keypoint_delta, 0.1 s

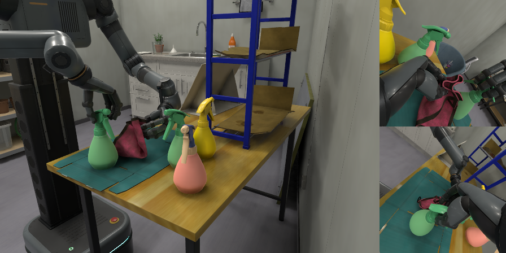R -275 243 784, -1 100 1, 61 0 79, 34, tips 17 21 124, 26 71 125, 6 72 124, -15 71 121. L -162 305 837, -77 22 -60, -63 -13 76, 2, tips 13 -29 123, 23 -46 123, 6 -48 125, -12 -45 120. Base. Camera 413, 0 34 94, 100 1 0

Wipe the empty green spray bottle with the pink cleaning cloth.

R499500499504500503497500497t500502500i500499500m500499500r500499500 L500500500502500497497499504t506484496i499509496m500506497r500501500 B500500500
